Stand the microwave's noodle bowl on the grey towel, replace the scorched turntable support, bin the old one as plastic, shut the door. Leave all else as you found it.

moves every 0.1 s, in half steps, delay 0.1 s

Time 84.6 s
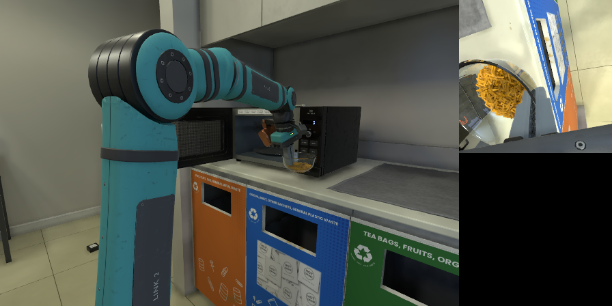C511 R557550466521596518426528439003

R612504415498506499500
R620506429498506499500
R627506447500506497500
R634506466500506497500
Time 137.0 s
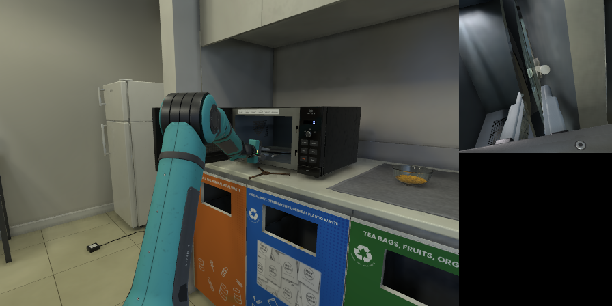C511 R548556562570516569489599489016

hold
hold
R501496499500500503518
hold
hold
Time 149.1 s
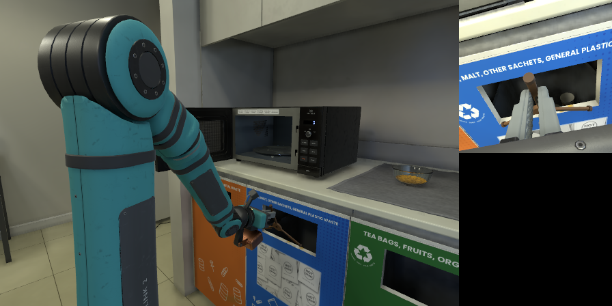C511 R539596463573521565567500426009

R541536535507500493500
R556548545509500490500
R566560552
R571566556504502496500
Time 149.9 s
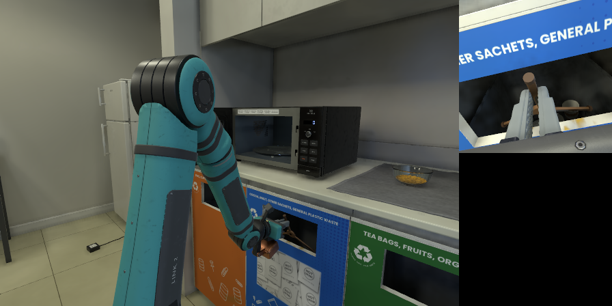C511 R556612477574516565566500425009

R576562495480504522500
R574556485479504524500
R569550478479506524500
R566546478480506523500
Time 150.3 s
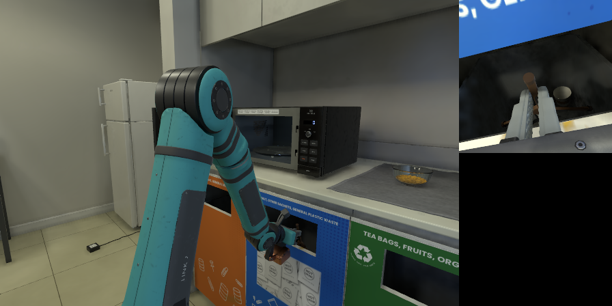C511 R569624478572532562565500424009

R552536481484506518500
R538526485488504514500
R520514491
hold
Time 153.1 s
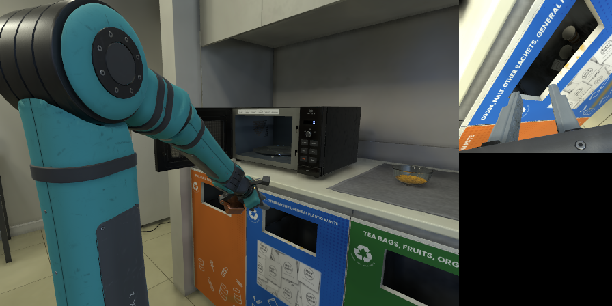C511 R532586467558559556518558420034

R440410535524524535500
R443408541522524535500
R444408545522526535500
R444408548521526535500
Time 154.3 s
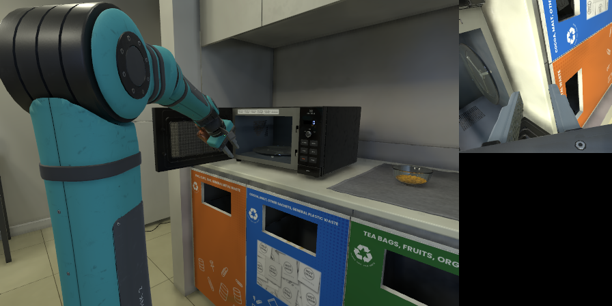C511 R503541490543569558447572455034

R438406554520526533500
R436408556518528535500
R431408558518528534500
R428408563516530535500
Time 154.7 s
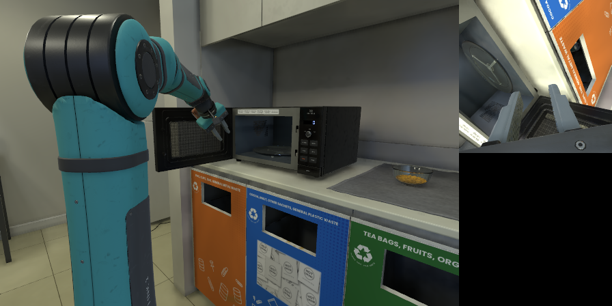C511 R493525499539571559427563472034

R425408565516530535500
R422408566514530535500
R420410568514530533500
R418410568514532534500
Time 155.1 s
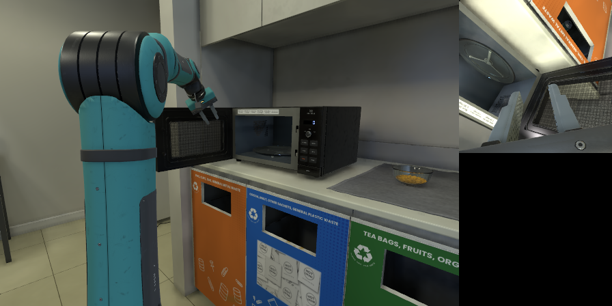C511 R480511511535573559413548491034

R417412570514532533500
R417412571513532534500
R415416571513532533500
R411428576511532533500
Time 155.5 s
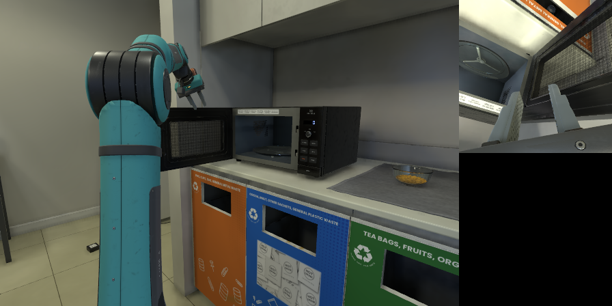C511 R466496523531575558405530511034

R404444580510532531500
R400468585510532529500
R397488585509530527500
R400516579507528523500
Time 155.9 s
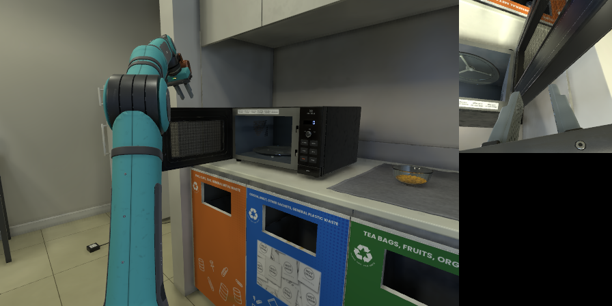C511 R450488536528578557405512530034

R408542570507524521500
R432568546505516513500
R456580519503510507500
R480572500
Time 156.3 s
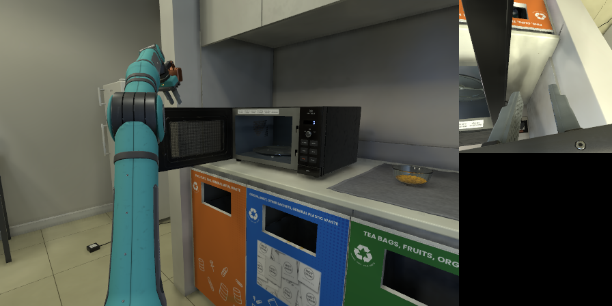C511 R435495548527579556410501543034

R490556494
R496532495
hold
hold
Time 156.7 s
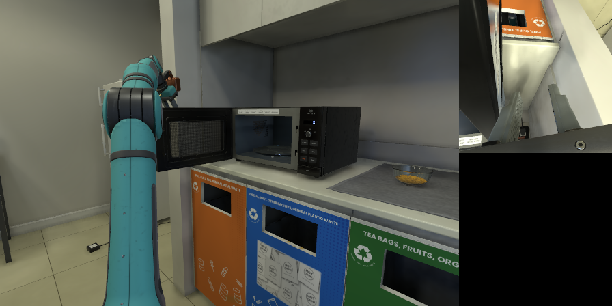C511 R433505547527579555410500544034

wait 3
R503498496
R505496496
hold
hold
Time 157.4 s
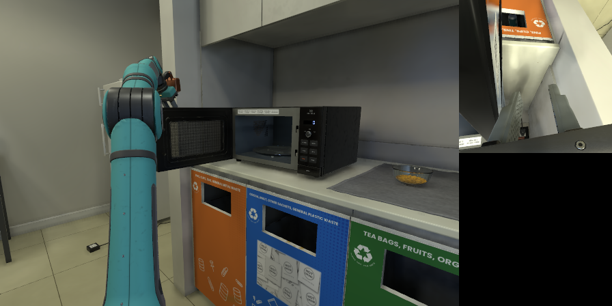C511 R434505547527579555410500544034

hold
hold
R515498480500500500466
R528498462
R550496434503502501500
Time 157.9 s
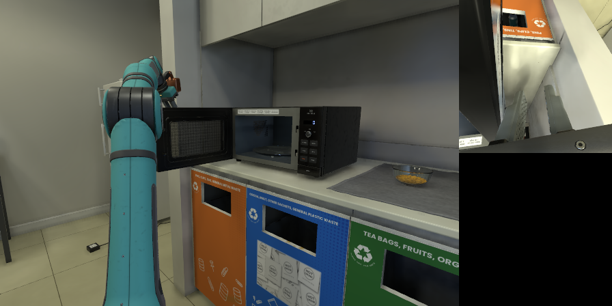C511 R434505546527579555410501544013

R566494412
R581496396502504499500
R587496388502506499500
R595498390502508499500
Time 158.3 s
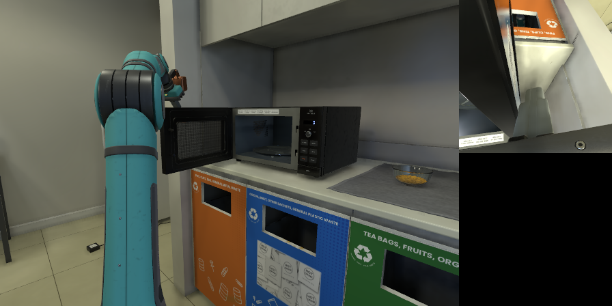C511 R445505532528578556411500545000

R600498393502508499500
R607498399502508499500
R613498407504508498500
R620500415504510498500
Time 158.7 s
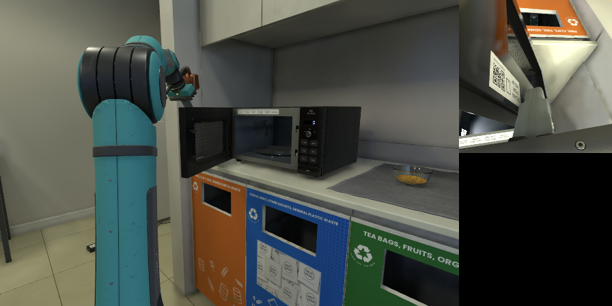C511 R462505515531577556413500549000

R625500425503510498500
R631502435501510497500
R636502443501508497500
R640504456502508496500
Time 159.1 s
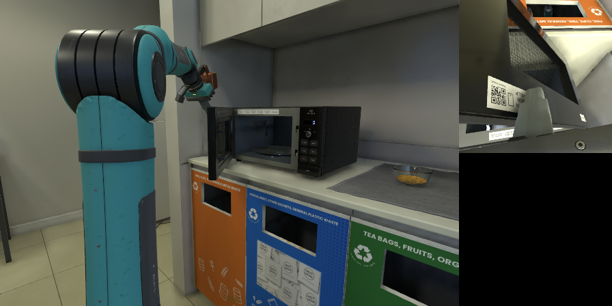C511 R483506504534576555415499553000

R643504464503508498500
R643504474505508497500
R645504483505508497500
R645504493505508494500
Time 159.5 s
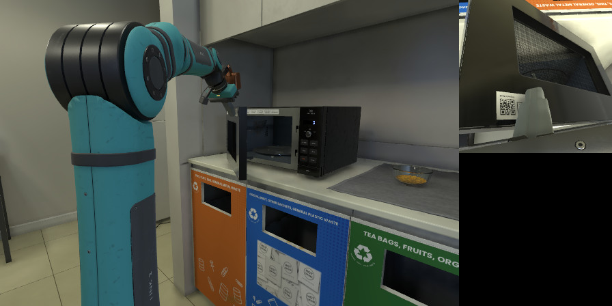C511 R506507498537574555418499557000

R646502503505508494500
R644502513507510493500
R641504521510510493500
R634504529510508493500
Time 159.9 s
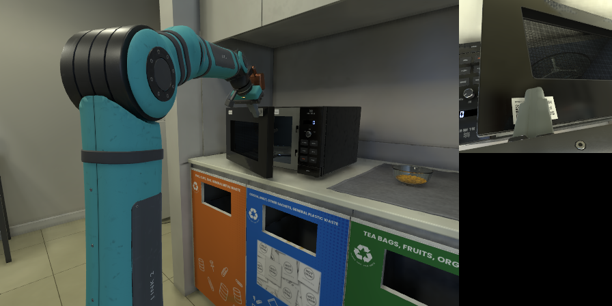C511 R530508499542571556420500560000

R621502533510506493500
R605502537507506492500
R587502535505506493500
R571500533505504496500
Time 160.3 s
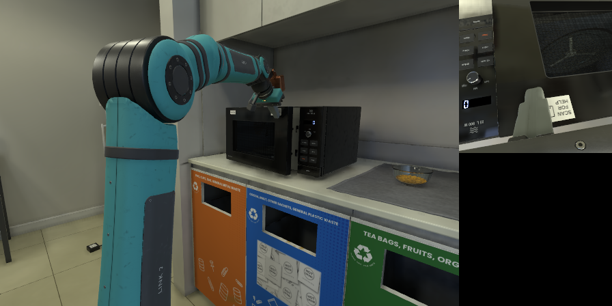C511 R551509505547567557423500563000

R558498530505502496500
R545498525
R536498522503502497500
R532498520
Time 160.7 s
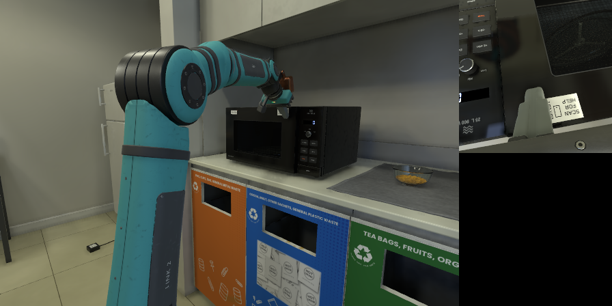C511 R560509510548565558423500564000

R532498520503502497500
R528500518
hold
R516502510
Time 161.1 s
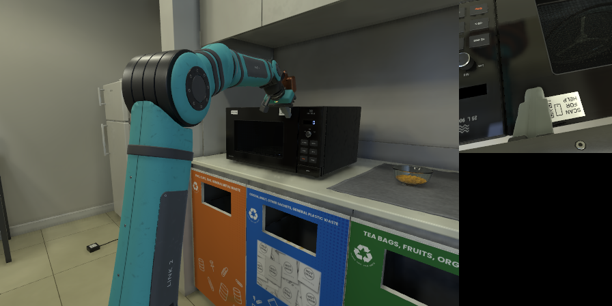C511 R563508512549565558424500565000

hold
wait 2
R496498498503500497540
R477492485505500496540
R449482468506500495540
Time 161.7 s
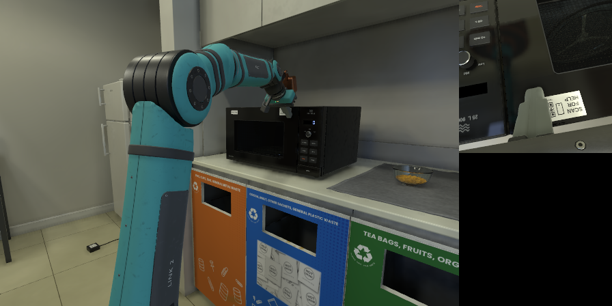C511 R563508512549565558424500565005

R419472446506500495523
R395460430508500493500
R388462428508500493500
R394468433508500493500
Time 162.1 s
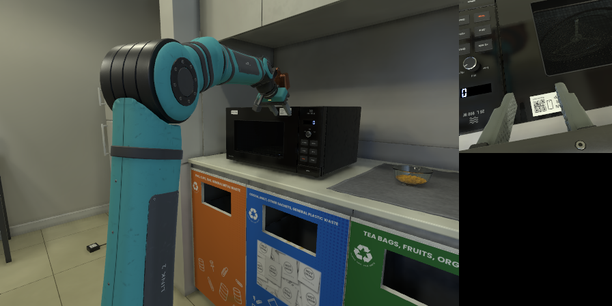C511 R553505505551561560424500565050

R407472441506500495500
R428476454505500496500
R450482467503500497500
R473490481
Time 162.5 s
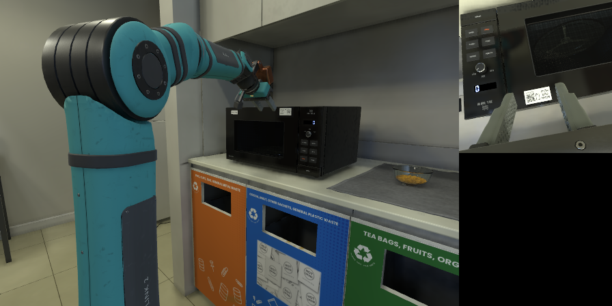C511 R536500495554557562424500565050

hold
hold
hold
hold
hold
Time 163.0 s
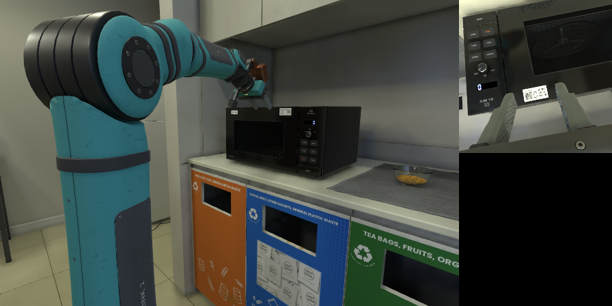C511 R533499493554556563424500565050

R497498497
R496498498
hold
hold
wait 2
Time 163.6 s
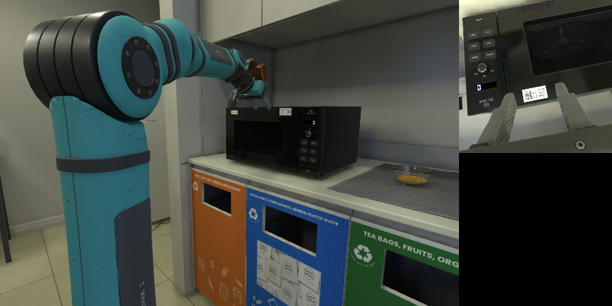C511 R533500493554556563424500565050

hold
hold
hold
hold
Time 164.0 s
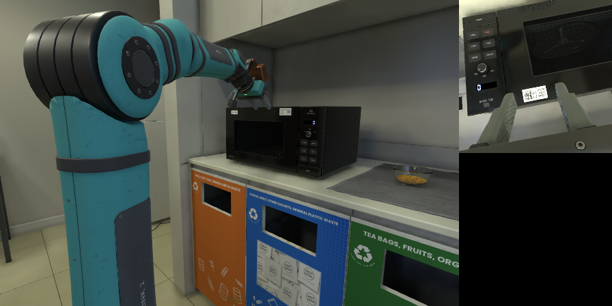C511 R533500493554556563424500565050

hold
hold
hold
hold
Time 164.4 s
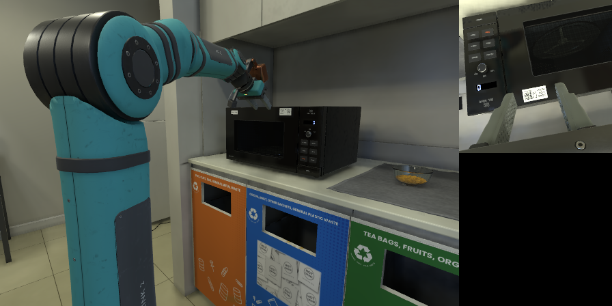C511 R533500493554556563424500565050

done
